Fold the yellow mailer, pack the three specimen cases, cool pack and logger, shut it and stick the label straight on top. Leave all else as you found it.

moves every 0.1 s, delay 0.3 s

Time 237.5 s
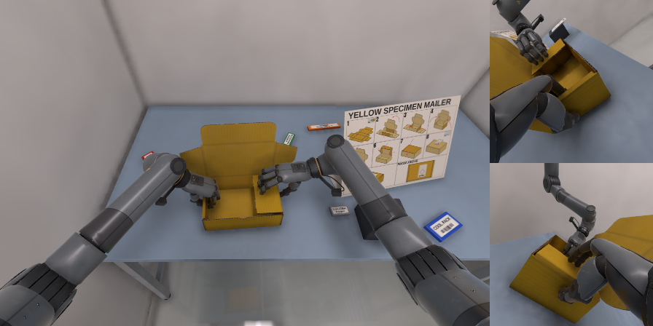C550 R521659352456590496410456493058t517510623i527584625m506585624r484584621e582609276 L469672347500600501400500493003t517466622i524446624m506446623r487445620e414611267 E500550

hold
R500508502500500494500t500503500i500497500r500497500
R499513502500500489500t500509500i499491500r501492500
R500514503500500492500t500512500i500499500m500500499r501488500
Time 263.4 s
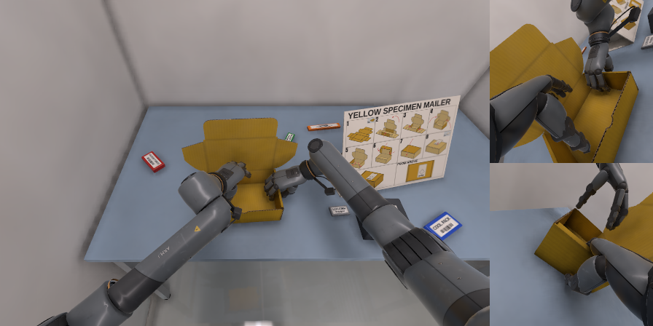C550 R527675358478598500403478491007t518540620i525563624m506563624r486565621e577606282 L491650347502599515448514416096t517513622i529394623m506393625r482393621e423620252 E500550

Rt499499501 L491491501497522497500e495496509
Rt500500501i500497500 L494489501500520496500e496496508
L497489501501517496500e497497506
L498490501501514496500e498497505
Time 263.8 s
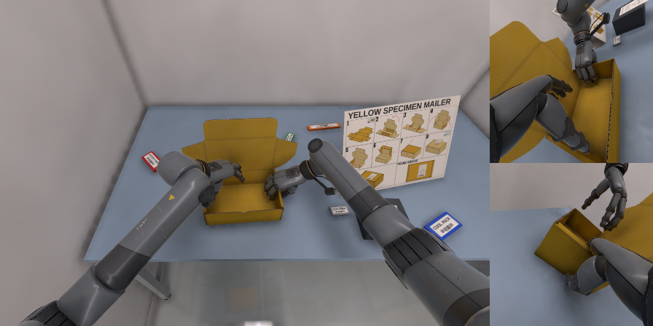C550 R527675358478598500403478491007t518539620i525563624m506563624r486565621e577606282 L484648347505600505421507439096t517513622i529394623m506393625r482393621e421618256 E500550

L499493501501509497500e498498504
Rt499498502 L500497502501504498500e499499502
Rt499497502i500499500
Rt499496502 L500502503499500500500
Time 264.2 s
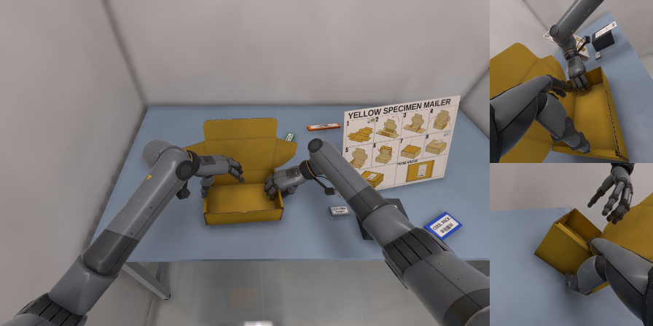C550 R527675358478597499403478491007t518539620i525562624m506563624r486565621e577606282 L483643346512599506411513457096t517513622i529394623m506393624r482393621e419617258 E500550

Rt499495502i500499500m500501500
Rt499493502i500500499
Ri500501500
hold
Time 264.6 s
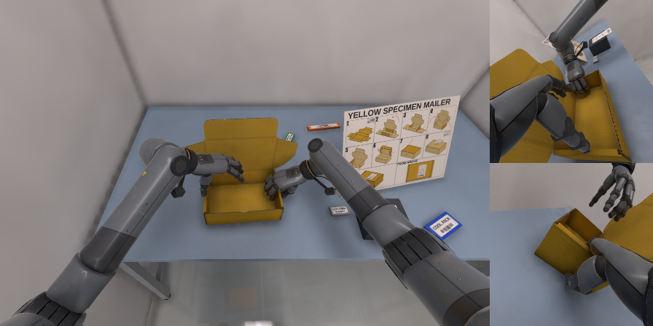C550 R527675358478598500403478491007t518540621i525562624m506563624r486565621e577606282 L483643347513599506410514458096t517513622i529394623m506393625r482393621e419617258 E500550

Rt499496502i500498500m500499500
Rt499500501i500496499m500498499
hold
hold
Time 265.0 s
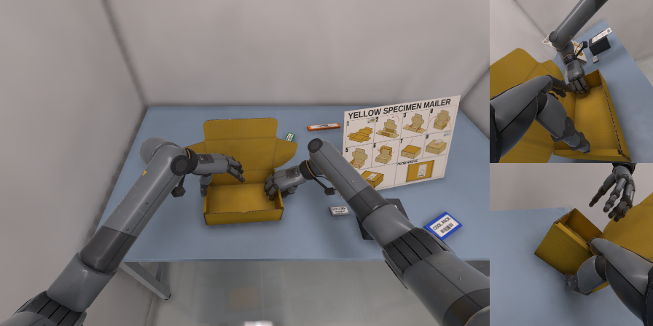C550 R527675358478598500403478491007t518540620i525563624m506563624r486565621e577606282 L483643346513599506410514458096t517513622i529394623m506393624r482393621e419617258 E500550

Rt499499501
hold
hold
Rt499498501m500499500
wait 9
R499506498499500501500 L499517505
R499500498498500503500 L498531507500501500500
R500496498498500506500 L499529506
R502493499499500508500t501499501i500499500 L500516502
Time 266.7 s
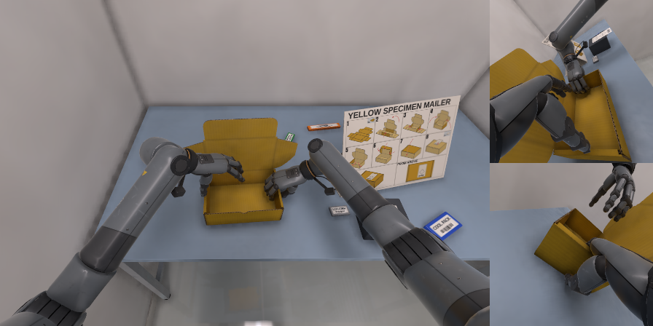C550 R527675358478598499403478491007t518539620i525563624m506563624r486565621e577606282 L483643347513599506410514458096t517513622i529394623m506393624r482393621e420617258 E500550

R503493499500500507500 L501508499
R502495499500500506500i500501500 L501505499
Rt501503499i500501500 L501504500
R500498501t501503499m500500501 L500505500t501500500
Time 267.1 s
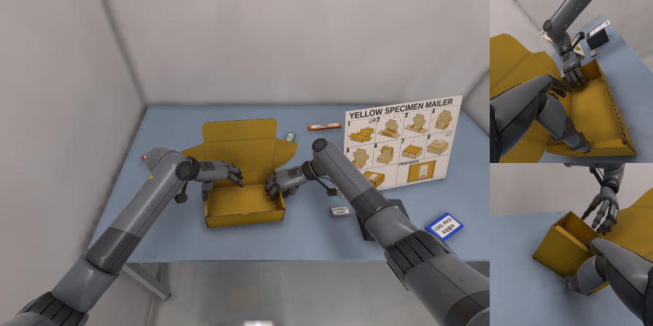C551 R527673356469595497405469492013t517533623i525562624m506563624r486565621e577606280 L483654347513599506410514459096t517513622i529394623m506393624r482393621e420617256 E500550

Rt501503499
R500500501500500501500t501504499
Rm500499499
Lt501499500
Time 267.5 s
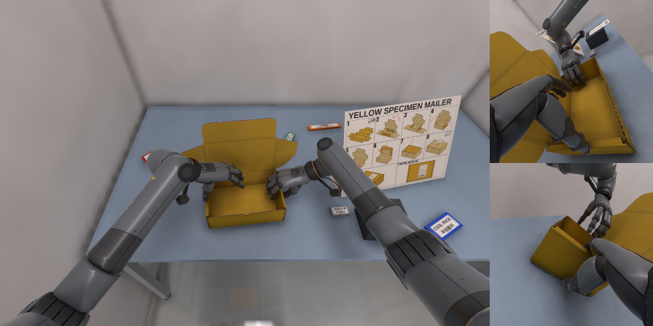C550 R528672356467594497406467492016t517531623i525564624m506564625r486565621e578606281 L483654348512599506410514459096t517514621i529394623m506393624r482393621e421617257 E500550

R499500500 L499504500
Rt501505499
Rt501507499 Lt501497501
Rt501507498i500499500 Lt501496501
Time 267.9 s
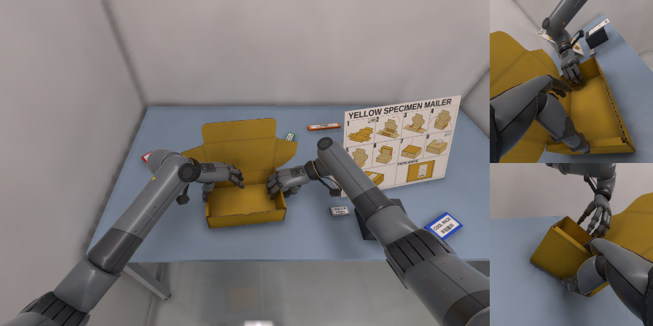C550 R527672356467594497406467492016t517531623i525564624m506564624r486565621e577606281 L483654348512599506410513459096t517513621i529394623m506393624r482393621e421617257 E500550

Lt501495501
Rt501505499 Lt501494502
L500504499
Lt501496501
hold
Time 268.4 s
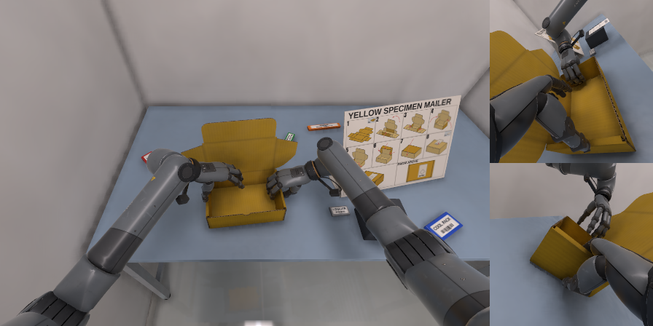C550 R527672356467594497406466492016t517531623i525563624m506564624r486565621e577606281 L483654348512599506410513459096t517511622i529394623m506393624r482393621e421617257 E500550

Rt500504499i500500501
hold
Rt500503499i500501500m500501500
Rt500503499
Rt500502499r500501500
Rt500503500i500499500m500499500
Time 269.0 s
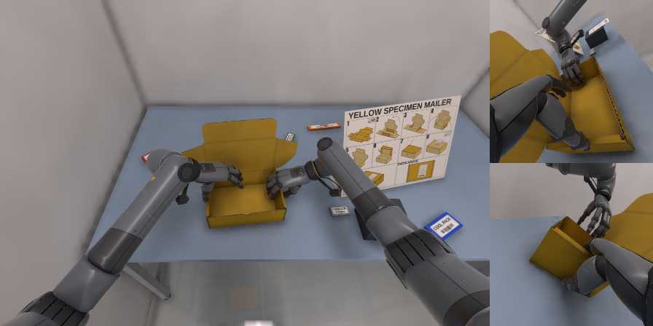C550 R527672356466594497406466492018t517530624i525564625m506564624r486565621e577606281 L483654348511599506410513459096t518510622i529394623m506393624r482393621e421617257 E500550

Rt500506499i500497500m500498500 Lt500498500
Rt501508498i500496499m500497499
Rt501507498i500497499 Lt500498501
Rt500505499
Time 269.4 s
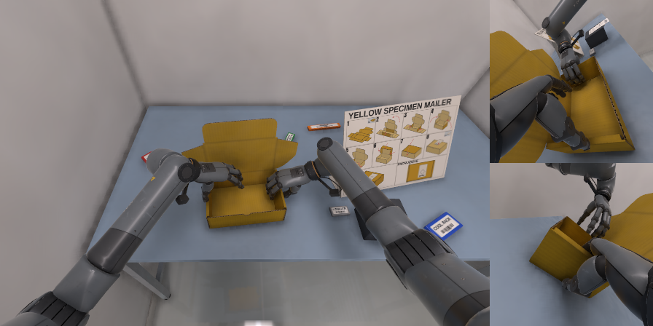C550 R527672356466594497406466492019t517529624i525564625m506565625r486566621e577606281 L483654348511599506410513459096t518510622i529394623m506393624r482393621e421617257 E500550

Rt500504499i500500501
Lt501496501
Rt500503500m500500501
Ri500500499 Lt501497500
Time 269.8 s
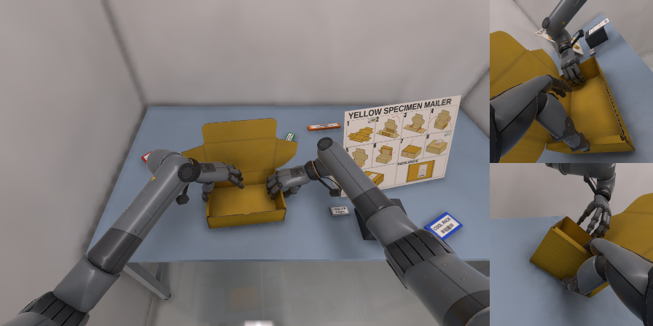C550 R527672356466594497406466492016t517530623i525562624m506563624r486566621e577606281 L483654348512599506410513459096t517511622i529394623m506393624r482393621e420617257 E500550

Rt501503499
Rt501503499
Lt501497501
Rt500502499
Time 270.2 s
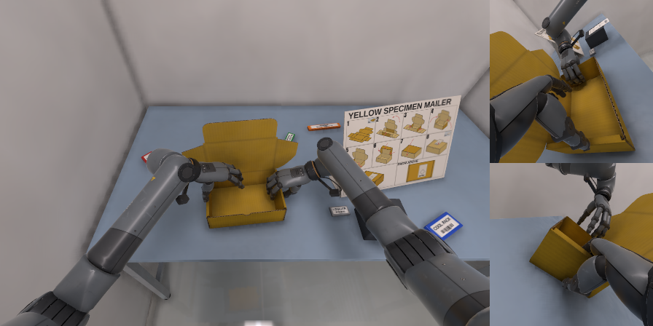C550 R527672356466594497406466492017t516529624i525563625m506564625r486566621e577606281 L483654348511599506410513459096t517510622i529394623m506393624r482393621e421617257 E500550

hold
Rm500499499
Rt501505499
Rt501507499i500498500
Rt501508499m500498499 Lt500497501
R500500501500500499500t501512497i500495499m500497499r500499500 L500502500
R499502501500500498500t502520494i499490497m500494498r500498500 L500497500
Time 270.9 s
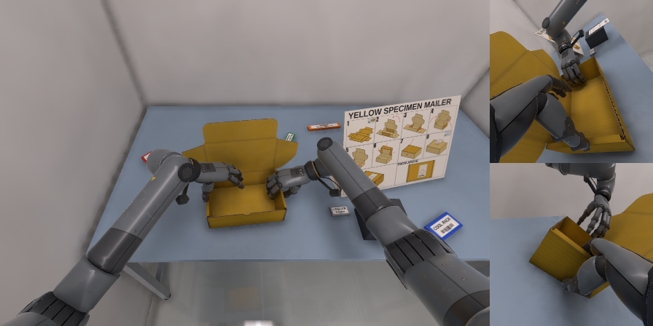C550 R527672356466594497406466492018t517529623i525563624m506564625r486566621e577606281 L483654348512599506410513459096t517510622i529394623m506393624r482393621e421617257 E500550

R498504500500500498500t503527489i499486495m500492497r500497499 L500494500
Rr500497499 Lt501498500
R500501499t504525490m500495498r500497499 L500498499
Rm500495498
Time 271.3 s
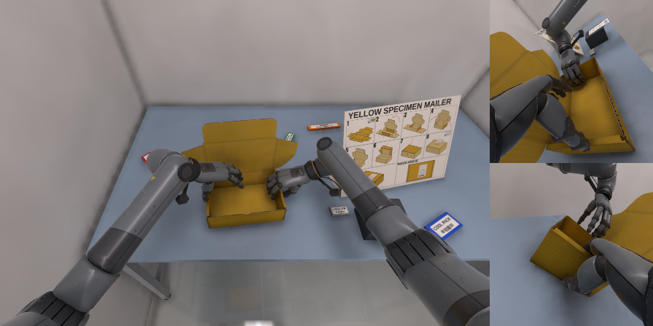C551 R527673356468595497406468492008t517535623i525559623m506560624r486565621e577606281 L483653348512599505410513459096t517510622i529394623m506393624r482393621e420617257 E500550

Rr500499500 Lt500499500
Ri499490496
hold
hold
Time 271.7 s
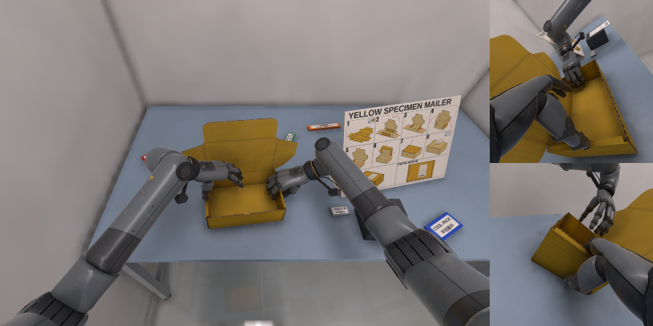C550 R527673356470595497405469492005t516537622i524557623m506559623r486562620e577606281 L483652347513599506410514459096t518509622i529394623m506393624r482393621e420617257 E500550

hold
hold
L500500499
hold
hold
L500500500
Rr500498500
hold
hold
hold
Rt505523490i499491497r500497499
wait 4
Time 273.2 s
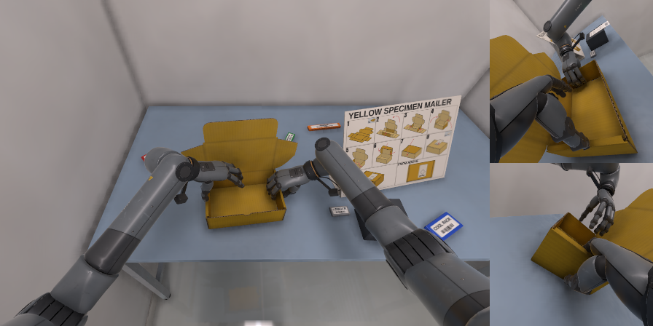C550 R527673356469595497405469492005t517537622i524557623m506559624r486561620e577606281 L483652347513599506410514459096t517509622i529394623m506393624r482393621e420617256 E500550

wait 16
Rm500496499r500496498
Lt500499500
hold
hold
hold
hold
hold
hold
hold
L503503501500499500500
L506505502500498500500
R500503500 L505506502
R500504500500500501500 L503506500
R500506500 L502506500
R500508500
